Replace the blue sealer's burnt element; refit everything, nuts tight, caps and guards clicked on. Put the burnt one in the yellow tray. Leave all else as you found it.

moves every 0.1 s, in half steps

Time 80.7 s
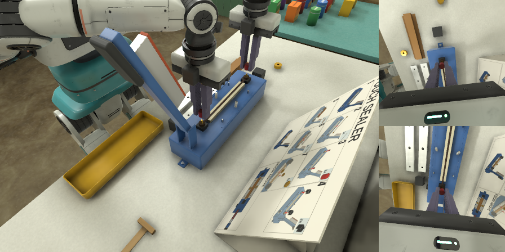C548 R500615358500600500579500439016e426540344 L538615407500600500579500439017e523548481

R500500500
R497500505500494500500 L504500505
R492502514500482500500 L511502513
R481506526500464500500 L524508530e497502526
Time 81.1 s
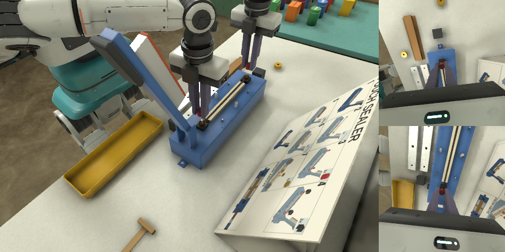C548 R498616360500600500585500447016e426539343 L539616409500600500579500438017e523548482

R464514535500442500500e481488485 L537516548
R448522531500426500500e472488473 L545520562
R437526517500418500500 L551528568
R431530500502416501500 L553534569
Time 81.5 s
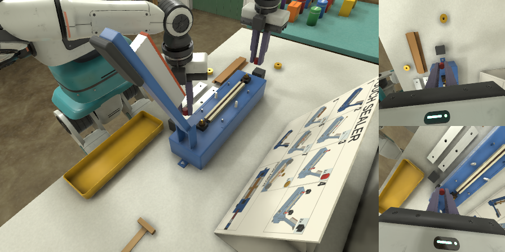C548 R486621365501600500600499502016e420537337 L550621423499600500579500439017e522552492

R424536484501414503500 L554540567
R423544470499414502500 L551546564
R428552461500416500500e444526445 L544556560
R440558457501426503500 L535562547
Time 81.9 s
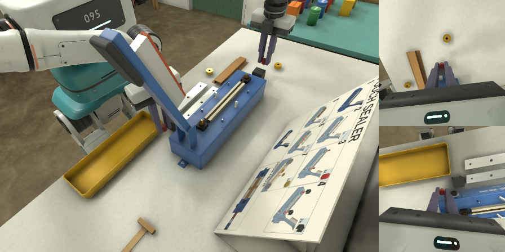C548 R470631358501600500579499561016e408542324 L560632437499600500579500439017e521559500

R454564460501440503500 L523564532
R472558473499460502500 L513554517e500510504
R487544486498482499500 L506538506
R498530496 L502522501
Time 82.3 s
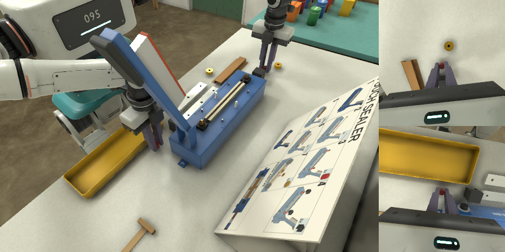C548 R465642353500600500561500579016e403549318 L563643440500600500579500439017e521562501

R500522500500500500500 L500518500
R500514500 L500512500
L500506500
hold
hold
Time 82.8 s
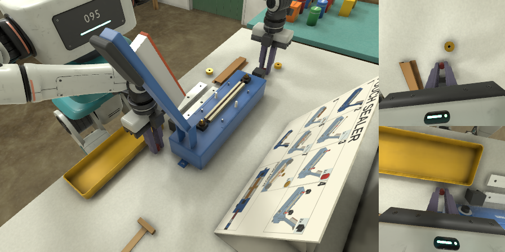C548 R465645353500600500561500579016e404551318 L563645440500600500579500439017e521563501

R500502500500500500518 L498500499500500500518
hold
L500500500
hold
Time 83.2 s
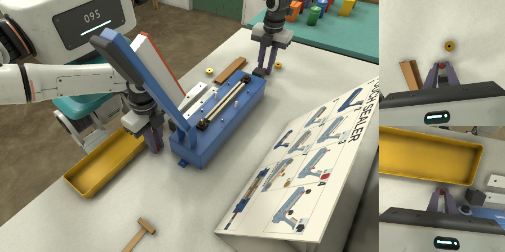C548 R465645353500600500561500579027e404551318 L563645440500600500579500439034e521563501

hold
hold
R500492500 L500494500
R500480500 L500486500
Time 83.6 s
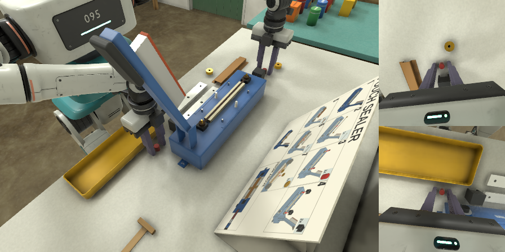C548 R465644353500600500561500579034e404551318 L563644440500600500579500439035e521563501

R502464501500502500500 L500474500
R502448504500504500500 L500458500
R514440515500520500500e506464517 L500456500
R532436532500544500500e527458534 L500468500
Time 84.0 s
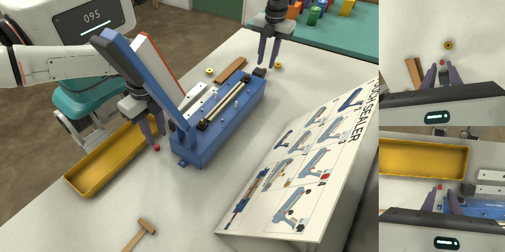C548 R467632355501600500570500571034e403545320 L563636440500600500579500439035e521561502

R550440542499562502500e543460545 L500482500
R563450543500574500500e554470551
R569460537500580500500e555478554
R571466529500582500500e554484556
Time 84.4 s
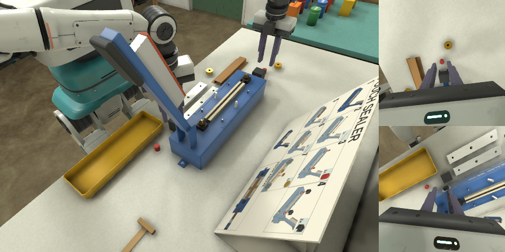C548 R479622363500600500596500529034e414538331 L563634440500600500579500439035e521560502

R570470514501582498500e547490552
R569474500501582498500e541496546
R560482483501578498500e536502539
R552488469499574497500
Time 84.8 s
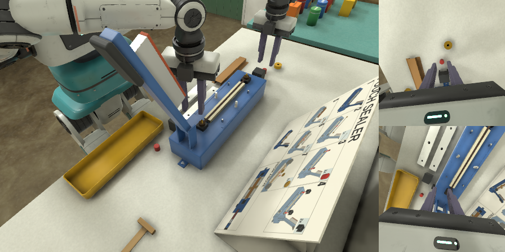C548 R495617363500600500592500461034e424537342 L563634440500600500579500439035e521560502

R536496465498560499500
R520504472500538500500
R510508483500520500500
hold
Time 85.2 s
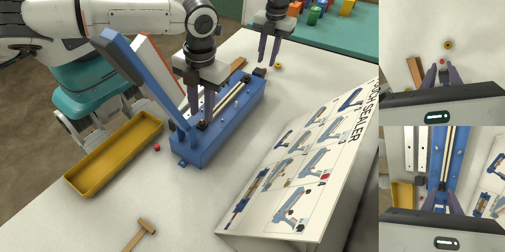C548 R499617358499600500579501439034e427540344 L563634440500600500579500439035e521560502

R500500500499502497500
hold
hold
hold
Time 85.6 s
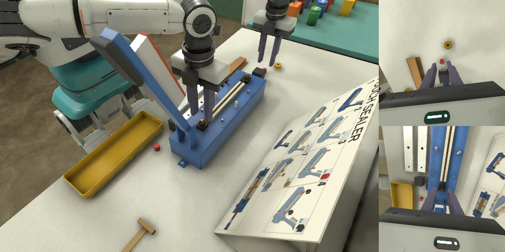C548 R499617358500600500579500438034e426539344 L563634440500600500579500439035e521560502

R500508500
R500518500
R501528498
R501532498499498502500
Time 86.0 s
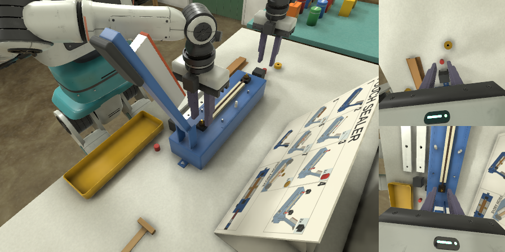C548 R500621358500600500579500438034e427541343 L563634440500600500579500439035e521560502

R500526500
R502518501500500500500
R500508500
hold
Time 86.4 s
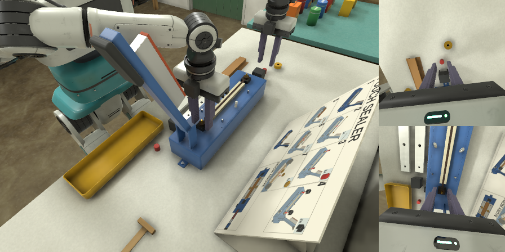C548 R500625358500600500579500439034e428543343 L563634440500600500579500439035e521560502

hold
R500500500500500500465
hold
hold
hold
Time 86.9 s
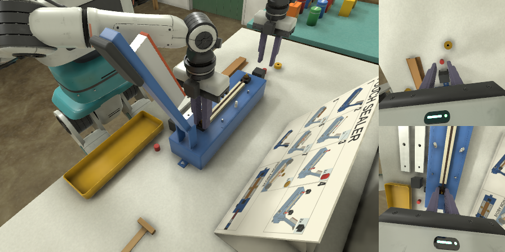C548 R500625358500600500579500439017e428543343 L563634440500600500579500439035e521560502

R500498500
R500494500
R502488501
R500484500
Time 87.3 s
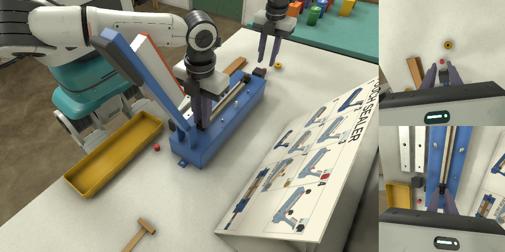C548 R500624358500600500579500439016e427542343 L563634440500600500579500439035e521560502

R500482500
R500478500
R500474500
R500474500
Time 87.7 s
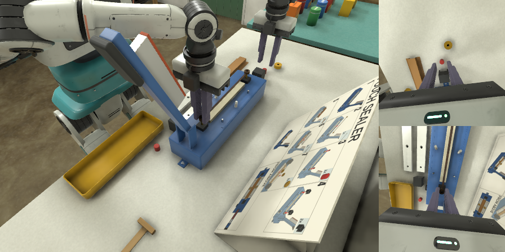C548 R500619358500600500579500439016e427541344 L563634440500600500579500439035e521560502

R500478500
R500488500
R500496500
hold
hold
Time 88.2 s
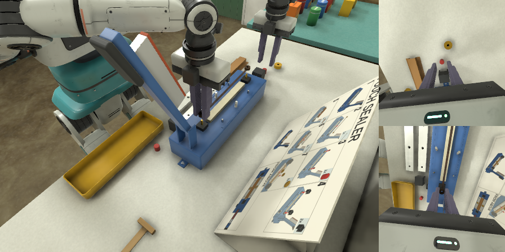C548 R500616358500600500579500439016e426539344 L563634440500600500579500439035e521560502

R495502513
R489504528
R474508550e488478505
R460512567e484470505
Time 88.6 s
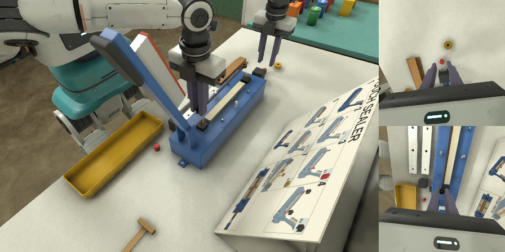C548 R498616362500600499579500439016e425537345 L563634440500600500579500439035e521560502

R445514572e479468500
R433516566e475468495
R421520547e465470485
R410522525e455472474
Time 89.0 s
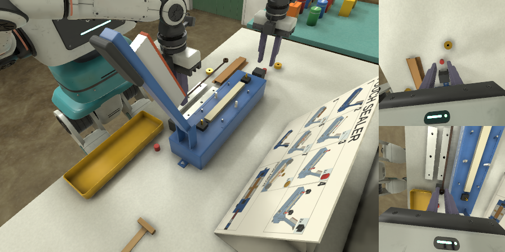C548 R482621378500600499579499439016e419529344 L563634440500600500579500439035e521560502

R407522498e446476465
R407520477502500501500e439482458
R410518460e432488454
R415518447e427494454
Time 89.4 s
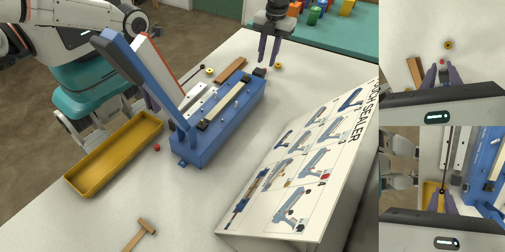C548 R462625374501600500579499439016e406525335 L563634440500600500579500439035e521560502

R422516440e425500453
R425514437e423506457
R427514434e420510459
R429514430
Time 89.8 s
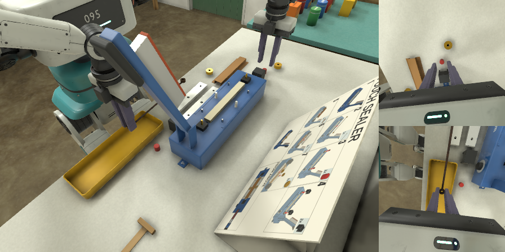C548 R445629360501600500579500439016e388526325 L563634440500600500579500439035e521560502

R433514428e407544450
R434514426e399574443
R435512424e394588452
R436512422e394586468
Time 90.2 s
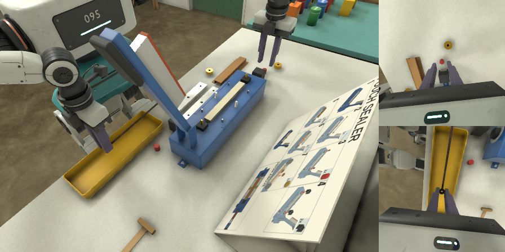C548 R432631346501600501579500439016e365540313 L563634440500600500579500439035e521560502

R439512424e407572486
R447510431e417564497
R460508450
R475504467
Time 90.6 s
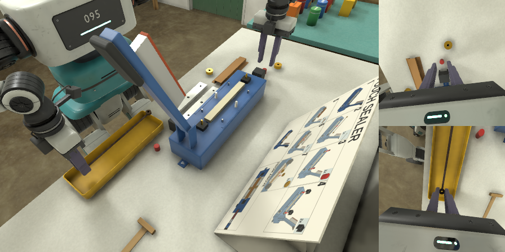C548 R419634330501600501579500439016e346555312 L563634440500600500579500439035e521560502

R491502483 L502500501
R498500495
hold
hold
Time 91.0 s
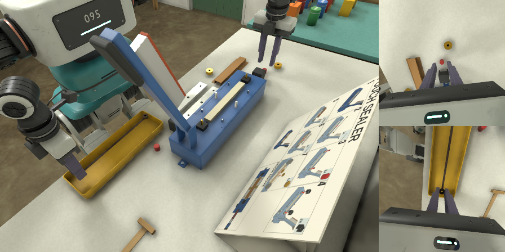C548 R417634327500600500579500439016e344555312 L563634440500600500579500439035e521560502

R500510500
R501524498
R501534498
R500538500
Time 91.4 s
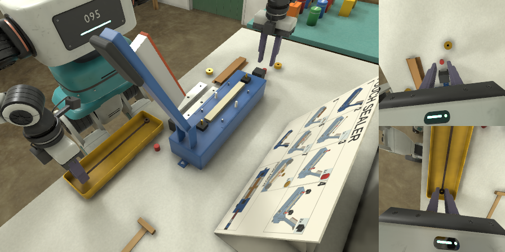C548 R417639327500600500579500439016e345557312 L563634440500600500579500439035e521560502

R500532500e500520496
R500522500e498520496
R500510500
hold
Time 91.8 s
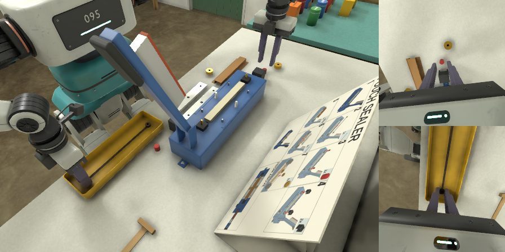C548 R417644327500600500579500439016e346560311 L563634440500600500579500439035e521560502

hold
R500500500500500500510
R500500500500500500509
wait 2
R500498500
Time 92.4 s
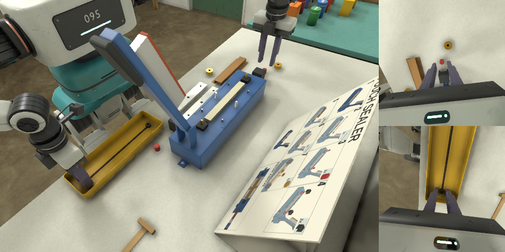C548 R417644327500600500579500439025e346560311 L563634440500600500579500439035e521560502

R500486500
R500472500
R502462497
R505462487503502499500
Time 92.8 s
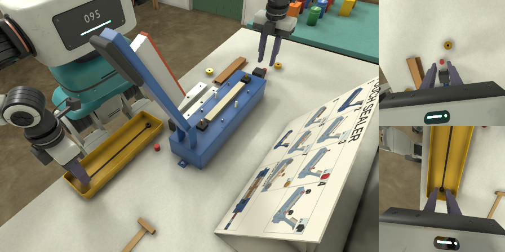C548 R417640327500600500579500439025e345559311 L563634440500600500579500439035e521560502

R514470462506510497500
R525478436508516493500
R533484417511522488500
R538488409514530483500
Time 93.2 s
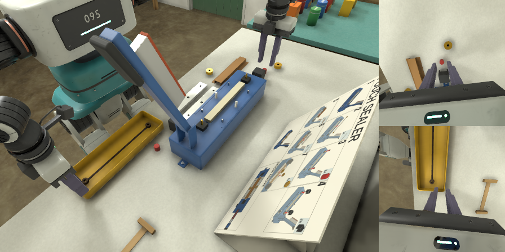C548 R421633317504600505573500432025e344559312 L563634440500600500579500439035e521560502

R540490405516536479500e501506498
R543492403516540477508e504506498
R543496403515542474500e504510498
R543500403514544471500e504512498
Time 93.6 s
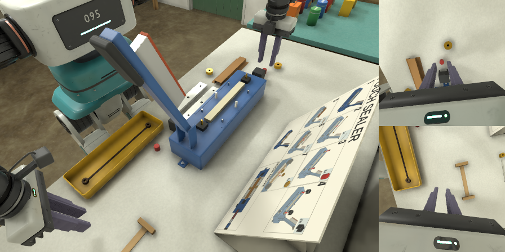C548 R431631295523596514551501414025e345561311 L563634440500600500579500439035e521560502

R541500406510544471500
R539500412507542472500
R535502418504540472500
R532502419502540476500
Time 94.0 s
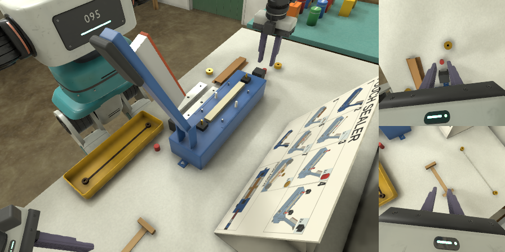C548 R440631273550586509518500402033e346565310 L563634440500600500579500439035e521560502

R531500421500540475500
R531502421499538477500
R531502416497538477500
R532502410495540476500
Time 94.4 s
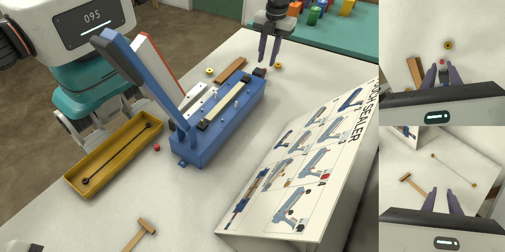C548 R447632255564576492488500401033e348568309 L563634440500600500579500439035e521560502

R534500404495542476500e526508494
R535500398494542478500
R535500398492538482500
R529504404492534486500
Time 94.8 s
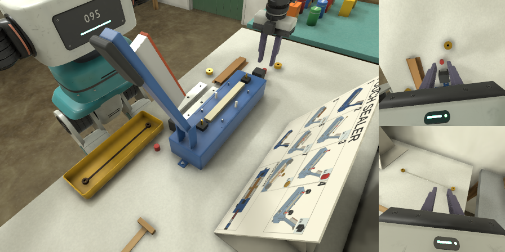C548 R455632233570565469459501409033e357571307 L563634440500600500579500439035e521560502

R522502428493524492500
R516500456496514495500
R508500482497508498500
R503500495
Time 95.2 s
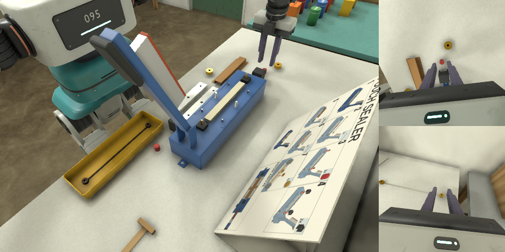C548 R458632222568560458447500415033e366574306 L563634440500600500579500439035e521560502

hold
hold
R505510496
R509520492500498500500
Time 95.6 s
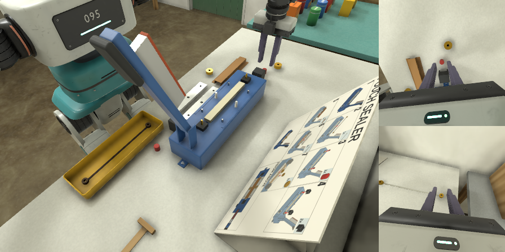C548 R458632221568560458447500415033e367574306 L563634440500600500579500439035e521560502

R512530486
R513534485500498500500
R509532492
R504524498
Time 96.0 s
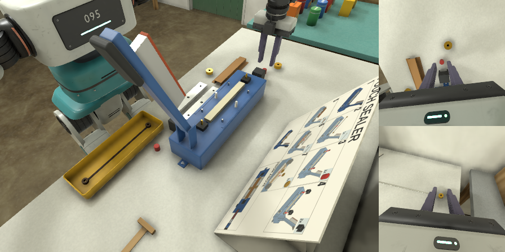C548 R461640219568560459449500414033e374581307 L563634440500600500579500439035e521560502

R501516498
R500514500
R500510500
hold
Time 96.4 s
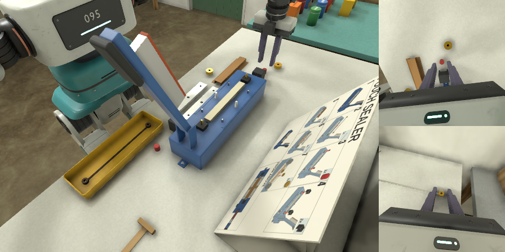C548 R461643219568560459448500414033e375583307 L563634440500600500579500439035e521560502

hold
R500500500500500500466
hold
hold
hold
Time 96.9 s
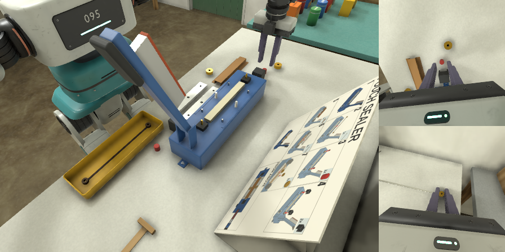C548 R461643219568560459448500414016e375583307 L563634440500600500579500439035e521560502

hold
hold
R500498500
R497486501
R496474502
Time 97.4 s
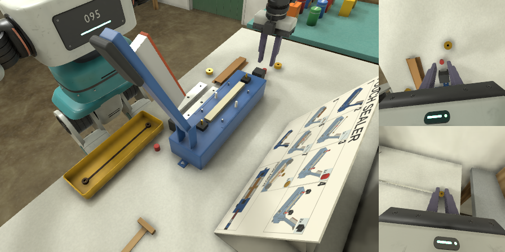C548 R461642219568560459448500414016e374582307 L563634440500600500579500439035e521560502

R494468503
R494470503
R496482502
R499494502
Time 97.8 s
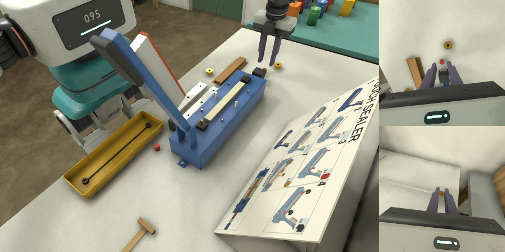C548 R460636219568560459448500414016e371578306 L563634440500600500579500439035e521560502

hold
hold
R501498507500494500500
R502496517500488500500
R502492533500480500500
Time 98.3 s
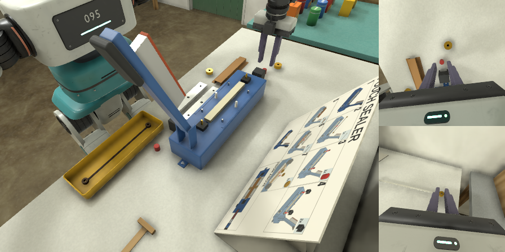C548 R460635221570560462452500412016e370578306 L563634440500600500579500439035e521560502

R504486550502472501500
R501480567502466504500
R500476581502464504500
R498472593503468506500
